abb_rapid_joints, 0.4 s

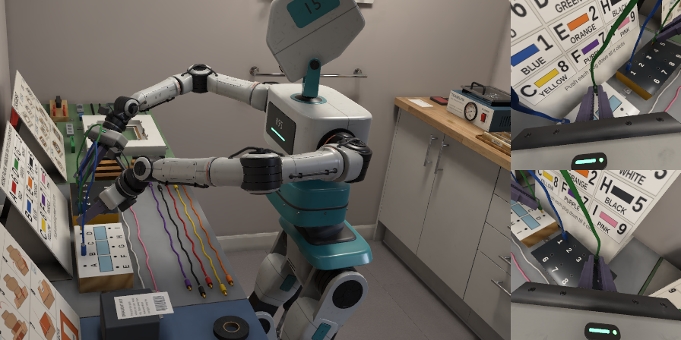R joints 95 52 -105 83 -78 34 -10, 666 -234 91, 57 42 -71, 59 -81 0, 11. L joints 98 26 -111 80 -98 32 26, 676 33 92, 56 -43 -71, -61 -79 0, 10. Torso joints 353. Base. Camera 768 1420 840, -34 -86 -39, -94 33 10
T_ROB_R: MoveAbsJ [94.9,52.2,-105.4,83.5,-78.3,34.3,-10.1], vmax, fine, tool0;
T_ROB_R: g_MoveTo 10.9;
T_ROB_L: MoveAbsJ [98.2,25.8,-110.6,80.0,-97.7,31.9,25.5], vmax, fine, tool0;
T_ROB_L: g_MoveTo 9.5;
Set_torso [352.6];
Set_base [0.0,0.0,0.0];

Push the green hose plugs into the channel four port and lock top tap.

T_ROB_R: MoveAbsJ [94.5,52.1,-105.4,83.3,-78.4,34.0,-10.2], vmax, fine, tool0;
T_ROB_R: g_MoveTo 0.0;
T_ROB_L: MoveAbsJ [97.9,25.7,-110.7,79.8,-98.0,31.6,25.6], vmax, fine, tool0;
T_ROB_L: g_MoveTo 0.0;
Set_base [-0.1,0.0,0.0];
